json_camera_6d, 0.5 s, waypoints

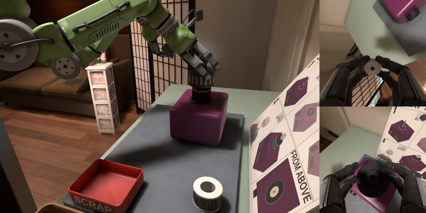R 134 -114 626, 70 59 41, 19 40 -90, 62, tips 18 -39 147, 18 39 147, -18 44 147, -18 -44 147. L 44 -210 829, 58 60 56, -69 72 -6, 11, tips 19 13 145, 18 -14 145, -18 -13 145, -18 13 145. Base. Camera 382, -4 -91 -42
{"right": {"position": [0.134, -0.114, 0.626], "rotation": [0.691, -0.703, -0.168, 0.191, 0.403, -0.895], "gripper": 0.062, "thumb": [0.018, -0.039, 0.147], "index": [0.018, 0.039, 0.147], "middle": [-0.018, 0.044, 0.147], "ring": [-0.018, -0.044, 0.147]}, "left": {"position": [0.044, -0.210, 0.829], "rotation": [0.437, 0.352, -0.828, -0.689, 0.722, -0.057], "gripper": 0.011, "thumb": [0.019, 0.013, 0.145], "index": [0.018, -0.014, 0.145], "middle": [-0.018, -0.013, 0.145], "ring": [-0.018, 0.013, 0.145]}, "base": [0.000, 0.000, 0.000]}

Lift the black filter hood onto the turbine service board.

{"right": {"position": [0.073, -0.124, 0.576], "rotation": [0.698, -0.691, -0.190, 0.156, 0.406, -0.901], "gripper": 0.062, "thumb": [0.018, -0.039, 0.147], "index": [0.018, 0.039, 0.147], "middle": [-0.018, 0.030, 0.146], "ring": [-0.018, -0.031, 0.146]}, "left": {"position": [0.044, -0.210, 0.829], "rotation": [0.437, 0.352, -0.828, -0.689, 0.722, -0.056], "gripper": 0.000, "thumb": [0.017, 0.001, 0.140], "index": [0.021, 0.006, 0.136], "middle": [-0.015, 0.005, 0.137], "ring": [-0.015, -0.008, 0.135]}, "base": [0.000, 0.000, 0.000]}
